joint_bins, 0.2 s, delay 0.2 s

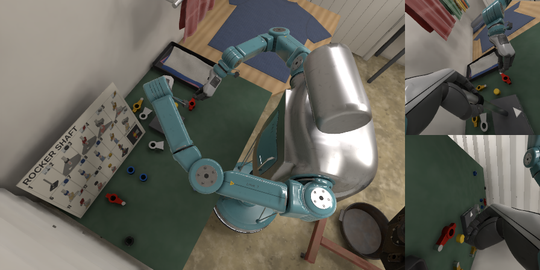R joints 26 65 -29 132 62 -50 -45, 443 -217 92, 58 -6 -81, 10 99 0, 5, tips 15 37 124, 21 57 125, 5 57 125. L joints 95 2 -73 59 96 -69 -31, 553 -90 214, 5 -1 -100, -10 99 -2, 25, tips 16 -26 124, 21 -66 125, 4 -65 125. Torso joints 304. Base. Camera 420 429 1012, -3 -44 -90, -98 -16 11

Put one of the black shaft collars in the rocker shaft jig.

128 128 128 128 128 128 128 13 128 128 128 128 128 128 128 128 128 127 128 128 128 128 128 128 26 128 128 128 128 128 128 128 128 128 128 128 128 128
